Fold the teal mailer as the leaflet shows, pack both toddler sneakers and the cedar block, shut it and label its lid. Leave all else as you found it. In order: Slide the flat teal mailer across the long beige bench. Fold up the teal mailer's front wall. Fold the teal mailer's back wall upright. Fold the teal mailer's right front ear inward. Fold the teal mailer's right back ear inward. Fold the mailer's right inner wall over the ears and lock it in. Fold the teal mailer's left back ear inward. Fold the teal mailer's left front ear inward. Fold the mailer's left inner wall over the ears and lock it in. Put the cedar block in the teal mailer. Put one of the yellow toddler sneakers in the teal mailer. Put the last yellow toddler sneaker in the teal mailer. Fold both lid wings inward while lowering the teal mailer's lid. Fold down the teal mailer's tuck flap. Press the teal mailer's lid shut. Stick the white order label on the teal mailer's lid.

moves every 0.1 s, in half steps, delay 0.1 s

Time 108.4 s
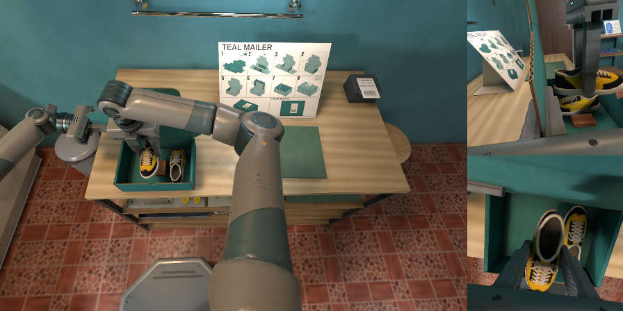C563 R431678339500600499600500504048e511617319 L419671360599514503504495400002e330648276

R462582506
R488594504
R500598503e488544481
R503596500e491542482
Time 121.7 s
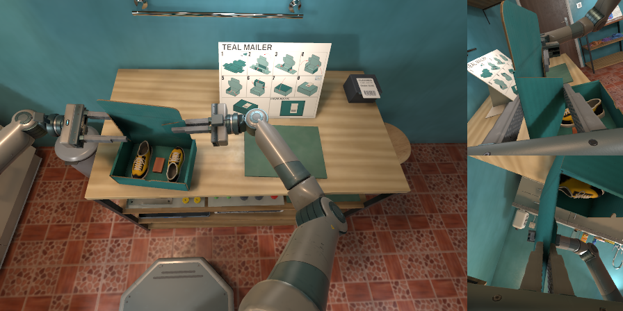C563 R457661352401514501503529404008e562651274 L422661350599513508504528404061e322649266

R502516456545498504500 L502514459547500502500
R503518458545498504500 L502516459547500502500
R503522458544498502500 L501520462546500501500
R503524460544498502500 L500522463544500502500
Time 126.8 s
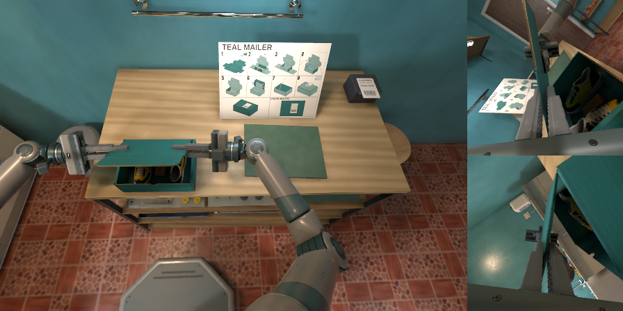C563 R457670339401511506504574433008e562661258 L422669337599510513501574433008e322659250

hold
R500496500501502502514 L500500497500498497500
hold
hold
hold
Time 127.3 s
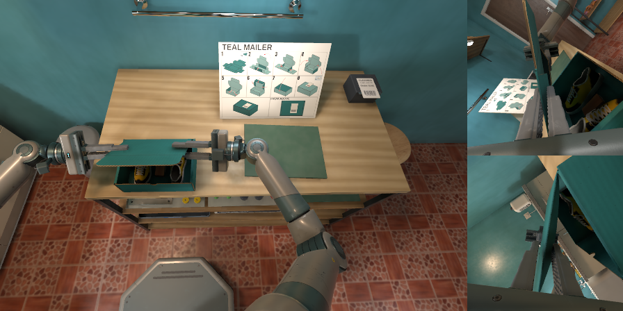C563 R457669339401510507503574433022e562661258 L422669337599510514502574433008e322659250

R513498498
R554498499
R596494501498500501500
R614484499492502496500
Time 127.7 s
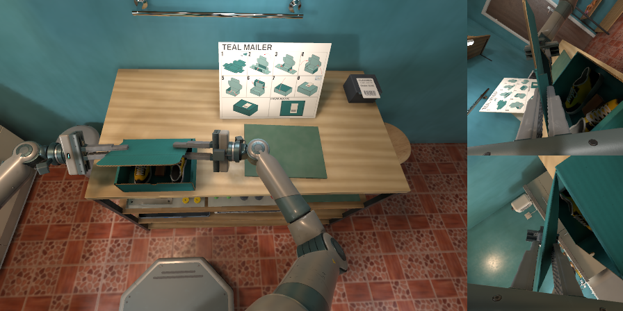C563 R464669339401510507503574433022e565660256 L422669337598510514502574433008e322659250

R604468495484504492500
R566450488472506486500
R531436484463508480493
R507430482457508480500
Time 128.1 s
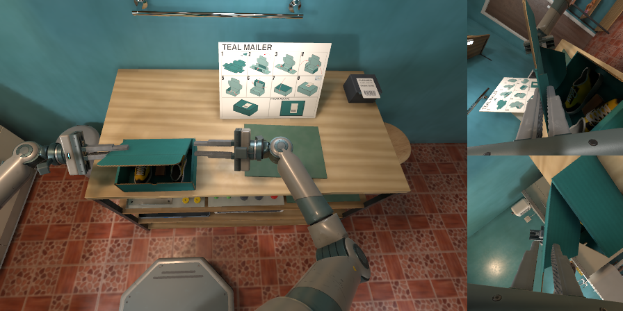C563 R477664338402516508504567426019e577651254 L422669337598510514502574433008e322659250

R496430481456510478494
R483438478456510478500
R474444475455510476492
R460454473455508476500
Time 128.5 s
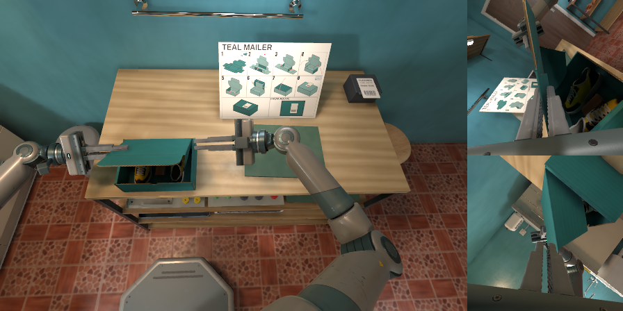C563 R476654335405530508507546411000e585638259 L422669337598510514502575433008e322659250

R448464471455508476500
R440470470455510476500
R432474469456510478500
R420478463459510478500
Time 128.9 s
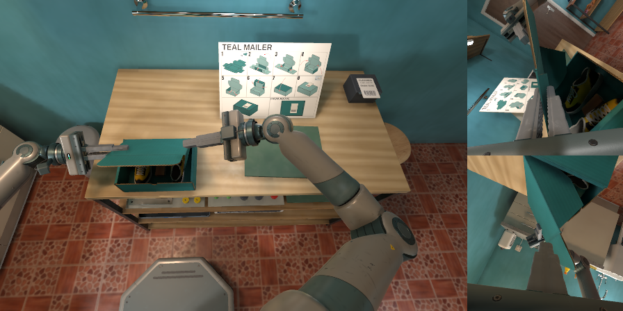C563 R468648331410544503507521402000e585630269 L422669337598510514502575433008e322659250

R409484458464508482500
R400494453475506486500
R403508448
R429532438 L500498497
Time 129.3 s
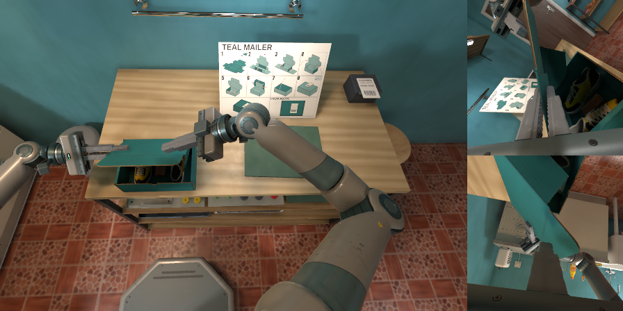C563 R453646325415552498504501400000e577629280 L422669337598510514502575433008e322659249

R458558437
R484584449
R495602464 L503498500500498497500
R496608485e493540468 L503498500504494495500
